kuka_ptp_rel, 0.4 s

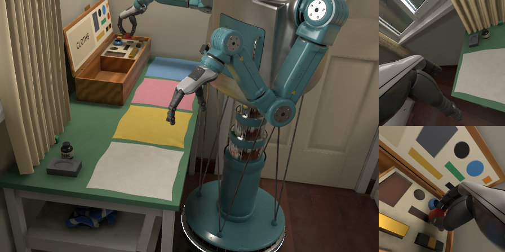R joints -47 33 70 90 54 -55 4, 87 -749 868, -6 -4 -100, 57 -82 0, 24, tips 15 27 124, 21 65 125, 4 67 125. L joints 21 -3 -23 131 -12 -110 17, 431 116 949, 0 0 -100, -100 0 0, 96, tips 15 12 123, 21 -106 124, 4 -106 125. Torso joints 319. Base. Camera 1072 846 1493, -57 -64 -52, -77 63 7

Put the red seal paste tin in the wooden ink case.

R: PTP_REL {A1 2.41, A2 3.35, A3 -0.49, A4 -15.12, A5 5.45, A6 5.48, A7 -10.28}
R: GRIP(8.6)
